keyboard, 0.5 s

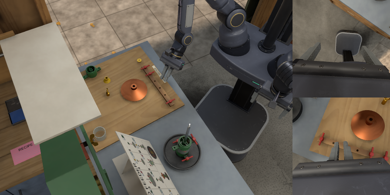R 90 1202 853, -39 76 -52, -79 0 61, 12. L 475 1005 572, 0 100 0, -78 0 62, 110. Base. Camera 1306, 0 85 52, 100 0 0

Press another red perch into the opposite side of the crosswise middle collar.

R> a30 f23 w81 e18
